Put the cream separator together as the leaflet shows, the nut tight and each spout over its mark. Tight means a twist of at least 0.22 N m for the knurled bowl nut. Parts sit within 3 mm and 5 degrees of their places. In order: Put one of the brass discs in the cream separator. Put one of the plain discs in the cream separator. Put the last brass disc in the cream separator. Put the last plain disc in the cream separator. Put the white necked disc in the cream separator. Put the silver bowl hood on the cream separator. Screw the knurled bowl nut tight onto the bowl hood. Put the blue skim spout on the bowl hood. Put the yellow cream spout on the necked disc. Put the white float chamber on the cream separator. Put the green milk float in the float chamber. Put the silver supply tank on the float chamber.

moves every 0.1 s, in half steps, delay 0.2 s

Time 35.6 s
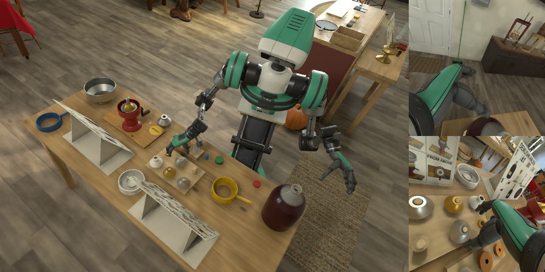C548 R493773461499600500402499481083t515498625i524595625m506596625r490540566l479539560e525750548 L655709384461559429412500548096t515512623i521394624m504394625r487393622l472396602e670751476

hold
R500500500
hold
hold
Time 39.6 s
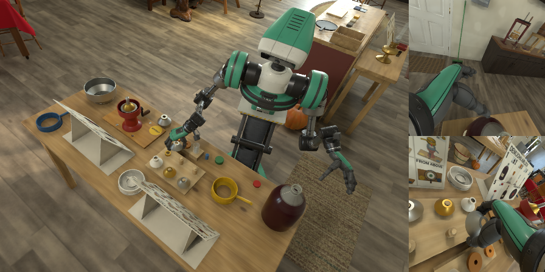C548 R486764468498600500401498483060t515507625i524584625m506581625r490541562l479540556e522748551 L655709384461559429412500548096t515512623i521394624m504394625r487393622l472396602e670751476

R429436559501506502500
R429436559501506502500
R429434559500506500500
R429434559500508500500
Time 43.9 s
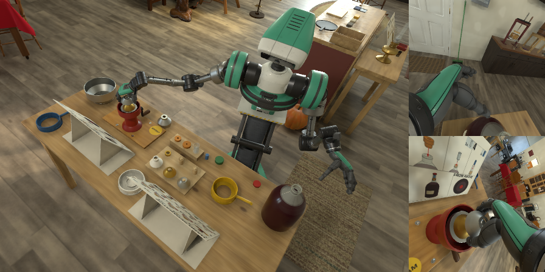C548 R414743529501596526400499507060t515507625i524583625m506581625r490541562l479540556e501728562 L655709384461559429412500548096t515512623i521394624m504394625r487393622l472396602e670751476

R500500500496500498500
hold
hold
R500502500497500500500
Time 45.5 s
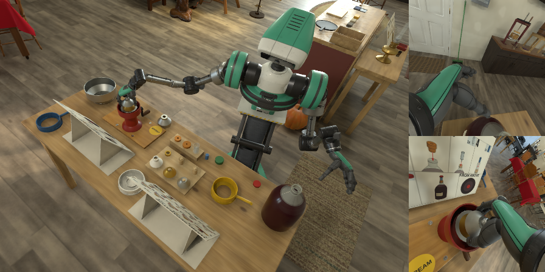C548 R414747528508599510400507507060t515507625i524583625m506581625r490541562l479540556e503731560 L655709384461559429412500548096t515512623i521394624m504394625r487393622l472396602e670751476

R501508502490500510500t500502500
Rt500501500i500499500
Rt500499500i500501500m500501500
Rt500498500i500502500m500502500
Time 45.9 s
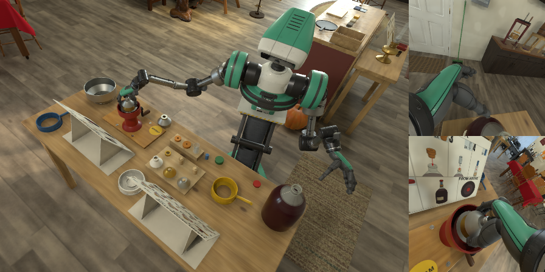C548 R414749528501600502400501506060t515507625i524584625m506581625r490541562l479540556e507735561 L655709384461559429412500548096t515512623i521394624m504394625r487393622l472396602e670751476

Rt500498500i500502500m500503500
Rt500497500i500502500m500503500
Rt500494500i500506500m500507500r500500501l500500501
Rt500489500i500511500m500513500r500500502l500500502
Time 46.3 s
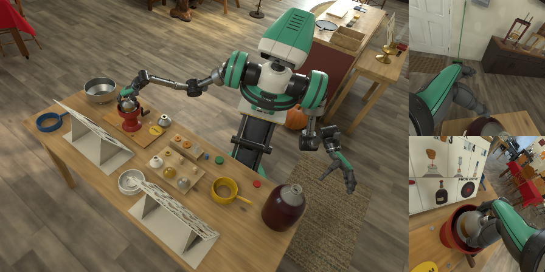C548 R414749528501600501400500506064t515506624i524586625m506583625r490541562l479540556e508735561 L655709384461559429412500548096t515512623i521394624m504394625r487393622l472396602e670751476

Rt500489500i499512500m500514500l500499502
Rt500494500r500500502l500500502
Rr500500502l500500501
Rl500500501
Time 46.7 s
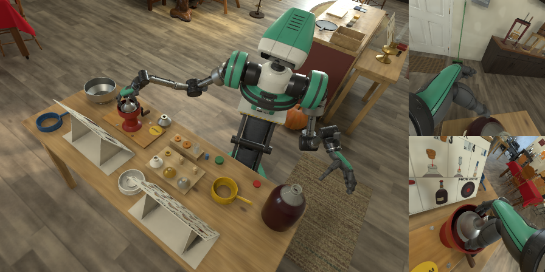C548 R414749528501600501400501506087t515495625i524597625m506596626r490541564l479540558e508735561 L655709384461559429412500548096t515512623i521394624m504394625r487393622l472396602e670751476

Rr500499501
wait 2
R500474500e492488506
R500448500
R500424500
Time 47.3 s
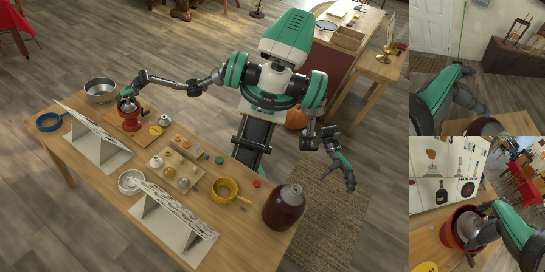C548 R414749528501600501400500506092t515493625i523600625m506600626r490540566l479540559e508735561 L655709384461559429412500548096t515512623i521394624m504394625r487393622l472396602e670751476

R505422497t500502500i500497500m500498500
R516432477t500504500i500495500m500496500
R528454453499498498500
R543480426500494497500t500501500i500499500m500499500
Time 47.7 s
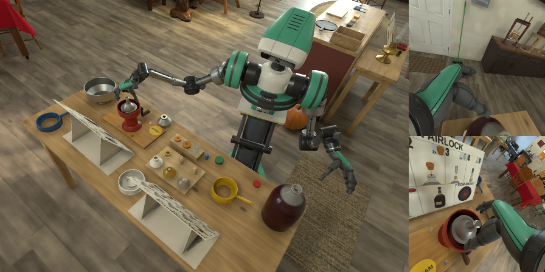C548 R414736527500600501400500506090t515494625i523599625m506599626r490540566l479540559e503730561 L655709384461559429412500548096t515512623i521394624m504394625r487393622l472396602e670751476

R553502409500494497500t500503500i500499500m500498500r500501498l500500499
R558514401502494499500t500501500m500499500r499500500l500500501e499506481
R560518402500494497500t500502500i500498500r500500499l500500499
R560520404500492497500t500499500i500501500r500500501l501500501
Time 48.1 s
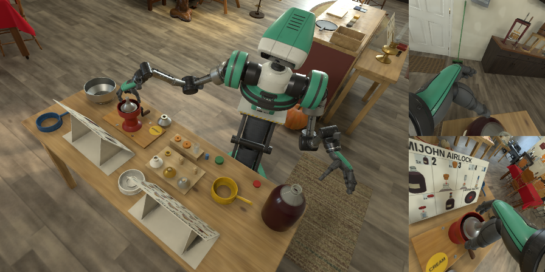C548 R422731514501600502400501503083t515497625i523595625m506596626r490540565l478540559e501729557 L655709384461559429412500548096t515512623i521394624m504394625r487393622l472396602e670751476

R561526406500492497500
R563532409499492498500
R566538413499492498500
R565544415497492500500
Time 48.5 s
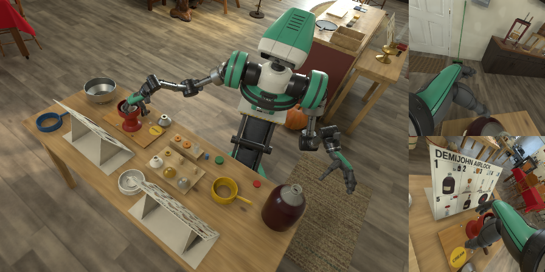C548 R435735494502600503400502499082t515498625i523595625m506595625r490540566l479539559e501731552 L655709384461559429412500548096t515512623i521394624m504394625r487393622l472396602e670751476

R565548418497492500500
R566552420497492500500
R567554424498492501500e518518473
R568558426498492501500
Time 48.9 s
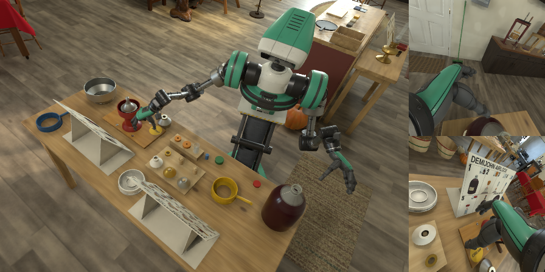C548 R448744477502600503400502493083t515498625i523596625m506595625r490540566l479539560e504735546 L655709384461559429412500548096t515512623i521394624m504394625r487393622l472396602e670751476

R567562429498492501500
R566564430497492500500
R567564431497492500500
R565562433498492501500
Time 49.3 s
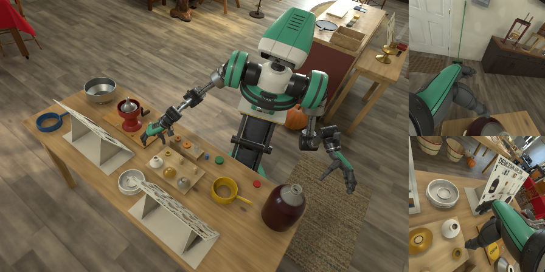C548 R461756461501600502401501488083t515498625i523596625m506595625r490540566l479539560e508739540 L655709384461559429412500548096t515512623i521394624m504394625r487393622l472396602e670751476

R563560436497492502500
R551548447
R537536462497496500500
R520518479
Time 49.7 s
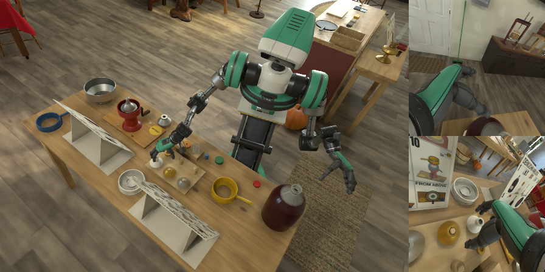C548 R474768447500600501402500482083t515498625i523596625m506595625r490540566l479539560e514743532 L655709384461559429412500548096t515512623i521394624m504394625r487393622l472396602e670751476

hold
hold
R501500502
hold
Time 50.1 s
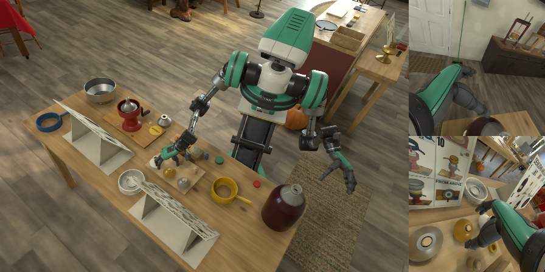C548 R479773442500600500402500481083t515498625i523596625m506595625r490540566l479539560e517745529 L655709384461559429412500548096t515512623i521394624m504394625r487393622l472396602e670751476

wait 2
R504520499501500502500
R508542497502500503500
R510554498
R508550497500500503500e506506508
